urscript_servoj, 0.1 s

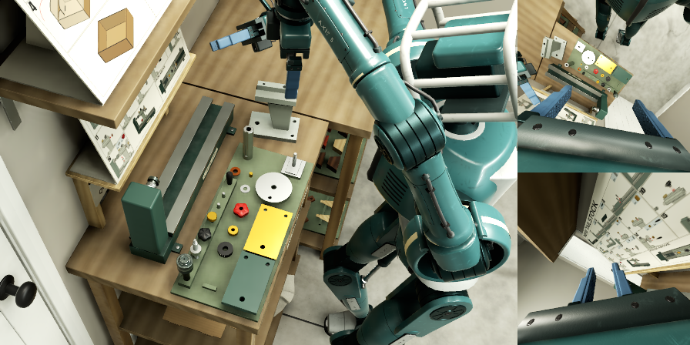R joints 41 94 -33 132 27 -11 -66, 478 -260 427, 87 49 0, 35 -62 -70, 30. L joints 153 -5 -111 54 155 -109 58, 349 -49 563, 0 0 -100, 0 100 0, 110. Torso joints 450. Base. Camera 456 743 1324, -5 -59 -80, -100 3 4
servoj([0.7221, 1.6484, -0.5845, 2.3066, 0.4772, -0.1876, -1.1436]) # right
rq_move(185) # right
servoj([2.6713, -0.0894, -1.9455, 0.9413, 2.7128, -1.9051, 1.0143]) # left
rq_move(0) # left
set_torso([0.450])
set_base([0.000, 0.000, 0.0000])

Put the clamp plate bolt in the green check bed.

servoj([0.7264, 1.5602, -0.6360, 2.3447, 0.6010, -0.4719, -0.8850]) # right
